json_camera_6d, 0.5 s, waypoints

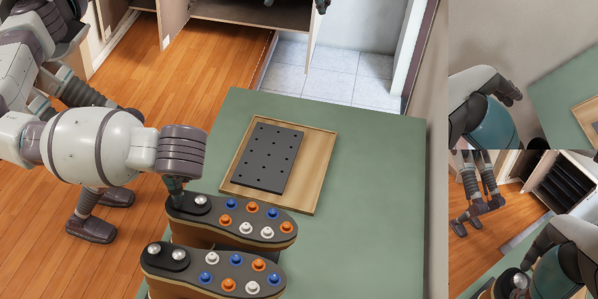R -96 87 1149, 2 72 69, -6 -69 72, 17, tips 21 32 153, 23 84 154, 8 54 93. L 188 -384 1432, 0 73 69, -97 -18 19, 119, tips 22 14 152, 30 -130 154, 6 -130 154. Base. Camera 1052, 0 -73 -69
{"right": {"position": [-0.096, 0.087, 1.149], "rotation": [-0.998, 0.060, -0.032, -0.065, -0.689, 0.722], "gripper": 0.017, "thumb": [0.021, 0.032, 0.153], "index": [0.023, 0.084, 0.154], "middle": [0.008, 0.054, 0.093]}, "left": {"position": [0.188, -0.384, 1.432], "rotation": [-0.261, 0.664, -0.700, -0.965, -0.180, 0.189], "gripper": 0.119, "thumb": [0.022, 0.014, 0.152], "index": [0.030, -0.130, 0.154], "middle": [0.006, -0.130, 0.154]}, "base": [0.000, 0.000, 0.000]}

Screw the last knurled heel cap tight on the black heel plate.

{"right": {"position": [-0.097, 0.087, 1.150], "rotation": [-0.937, 0.246, -0.247, -0.348, -0.640, 0.685], "gripper": 0.016, "thumb": [0.021, 0.034, 0.153], "index": [0.023, 0.083, 0.154], "middle": [0.009, 0.054, 0.092]}, "left": {"position": [0.187, -0.384, 1.432], "rotation": [-0.262, 0.664, -0.700, -0.965, -0.181, 0.190], "gripper": 0.119, "thumb": [0.022, 0.014, 0.152], "index": [0.030, -0.130, 0.154], "middle": [0.006, -0.130, 0.154]}, "base": [0.000, 0.000, 0.000]}
